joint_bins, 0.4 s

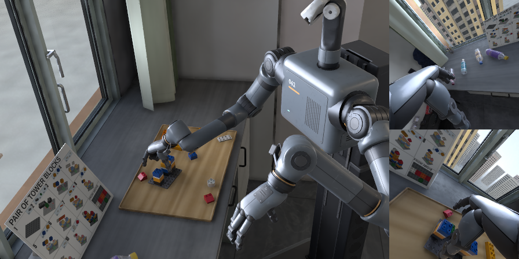R joints 2 32 -16 100 -5 -80 75, 534 -390 103, 2 -1 -100, 62 -79 2, 67, tips 17 -11 122, 29 103 124, 6 44 75, -13 40 66. L joints 17 62 7 131 58 -97 36, 512 326 423, 0 0 -100, -100 0 0, 96, tips 17 13 122, 29 -106 123, 6 -107 125, -18 -107 121. Torso joints 736. Base. Camera 899 954 1240, -31 -76 -58, -91 42 -7

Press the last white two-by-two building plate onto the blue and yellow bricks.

83 142 153 153 138 150 115 89 128 141 116 127 115 116 128 128 128 128 128 128 128 128 127 127 128 128 128 255 128 128 128 128 128 128 128 128 128 128 128 128 128 128 128 128
